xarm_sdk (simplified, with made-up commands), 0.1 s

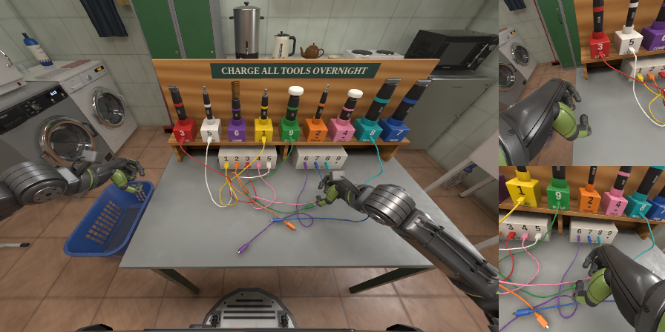R 414 -222 102, 20 40 -90, 92 -40 3, 16, tips 17 25 107, 17 69 107, 6 43 74, -10 40 66, -22 39 60. L 431 333 146, 16 -44 -88, -96 -28 -3, 17, tips 17 -24 106, 17 -69 108, 7 -43 74, -10 -40 66, -21 -40 59. Base. Head 0 46. Camera 101 1 557, 70 0 -72, 0 -100 0
right.set_servo_cartesian([414.0, -222.4, 101.8, 178.2, -26.4, 67.3])
right.set_gripper_position(146)
right.move_thumb(17.2, 24.7, 106.6)
right.move_index(17.1, 69.2, 107.4)
right.move_middle(5.9, 43.2, 74.2)
right.move_ring(-9.9, 40.4, 65.8)
right.move_little(-21.7, 38.7, 59.6)
left.set_servo_cartesian([430.9, 333.2, 146.2, -178.0, -27.8, -74.6])
left.set_gripper_position(148)
left.move_thumb(16.7, -24.5, 106.1)
left.move_index(17.2, -68.9, 107.8)
left.move_middle(6.5, -43.4, 73.7)
left.move_ring(-9.8, -40.1, 65.8)
left.move_little(-21.2, -39.5, 59.2)
base.move(0.0, 0.0, 0.0)
head.move(0.0, 45.9)

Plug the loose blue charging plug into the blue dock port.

right.set_servo_cartesian([401.4, -191.4, 92.3, 177.9, -27.0, 76.5])
right.set_gripper_position(149)
right.move_thumb(17.1, 24.2, 106.7)
right.move_index(17.0, 69.2, 107.3)
right.move_middle(5.9, 43.2, 74.3)
right.move_ring(-9.9, 40.4, 65.9)
right.move_little(-21.5, 38.8, 59.6)
left.set_servo_cartesian([431.1, 333.1, 146.1, -178.1, -27.7, -74.6])
left.set_gripper_position(154)
left.move_thumb(16.3, -23.9, 106.9)
left.move_index(17.1, -69.7, 107.7)
left.move_middle(6.6, -43.8, 73.4)
left.move_ring(-9.9, -40.1, 65.7)
left.move_little(-20.9, -39.6, 59.0)
base.move(0.2, 0.1, 0.0)
head.move(-0.1, 45.8)
